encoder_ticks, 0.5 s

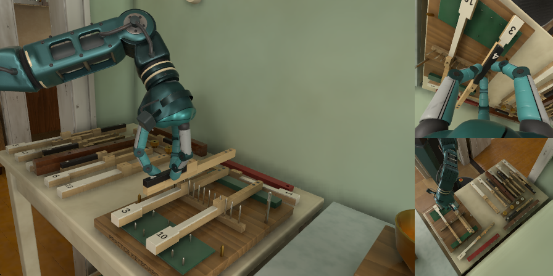R joints 67 18 92 -34 -86 -122, 198 -433 110, 3 -5 -100, 62 78 -2, 23, tips 0 -12 155, 20 12 153, -21 12 153. Torso joints 807. Base. Camera -321 -524 358, 94 5 -33, 7 -100 6
2810,2254,3095,1660,1074,654,23,0,-12,155,20,12,153,-21,12,153,807,0,0,2048

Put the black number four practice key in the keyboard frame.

2811,2248,3077,1660,1094,667,8,0,5,146,18,10,152,-18,11,153,807,0,0,2048
